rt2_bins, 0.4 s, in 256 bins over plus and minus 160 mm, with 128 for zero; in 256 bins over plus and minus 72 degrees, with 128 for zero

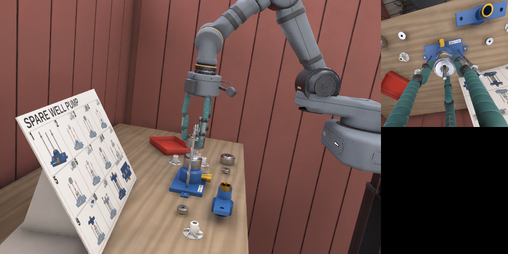R 551 54 151, 0 0 -100, -50 87 0, 56. Base. Camera 461 1018 410, 11 -97 -23, -98 -14 13

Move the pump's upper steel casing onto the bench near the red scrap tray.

0 128 127 179 128 128 128 151 128 128 128
